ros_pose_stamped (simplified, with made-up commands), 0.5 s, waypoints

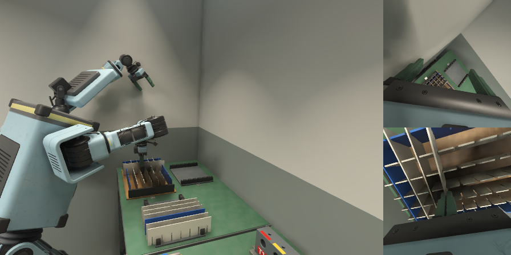R 508 -63 77, 0 0 -100, -53 -85 0, 1. L 665 66 540, 61 -18 -77, 2 -97 25, 110. Base. Camera -339 -1067 580, 79 59 -20, 60 -80 3
right_pose: {position: {x: 0.5084, y: -0.0634, z: 0.0771}, orientation: {x: -0.961, y: 0.278, z: 0.000, w: 0.001}}
right_gripper: {position: 0.0015}
left_pose: {position: {x: 0.6655, y: 0.0662, z: 0.5396}, orientation: {x: 0.940, y: 0.052, z: 0.318, w: 0.115}}
left_gripper: {position: 0.1100}
base: {forward: 0.0000, left: 0.0000, turn_left: 0.000}

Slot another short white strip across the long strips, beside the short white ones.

right_pose: {position: {x: 0.5085, y: -0.0635, z: 0.0557}, orientation: {x: -0.961, y: 0.278, z: -0.001, w: 0.001}}
right_gripper: {position: 0.0005}
left_pose: {position: {x: 0.6653, y: 0.0659, z: 0.5397}, orientation: {x: 0.940, y: 0.052, z: 0.318, w: 0.116}}
